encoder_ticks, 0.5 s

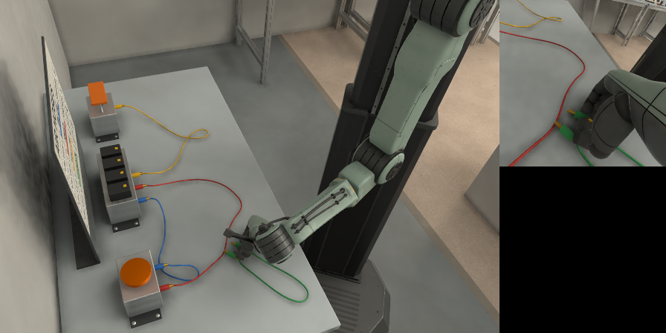R joints 35 -1 87 -32 -103 150, 283 -307 -2, 10 -35 -93, -99 0 -10, 0, tips 22 42 127, 25 68 130, 8 52 85, -13 49 75. Torso joints 820. Base. Camera 889 -169 1013, -66 -14 -74, -27 96 5
2442,2037,3042,1679,880,3760,0,22,42,127,25,68,130,8,52,85,-13,49,75,820,0,0,2048

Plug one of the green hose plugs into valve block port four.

2437,2027,3109,1672,830,3732,0,23,45,127,26,64,128,8,52,78,-13,50,69,820,0,0,2048
